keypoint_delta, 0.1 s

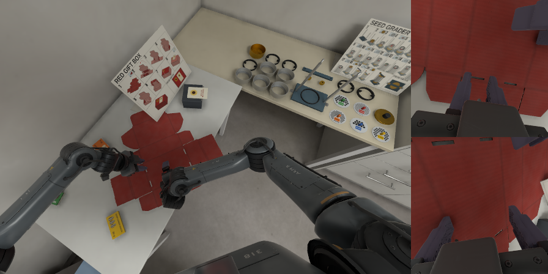R -171 760 112, -27 79 56, -33 -62 71, 93. L -300 728 140, 23 97 11, 44 0 -90, 28. Base. Camera 809, 0 93 36, 100 0 0

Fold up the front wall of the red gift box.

R524487490497499495496508490 L510503504501500500501500500
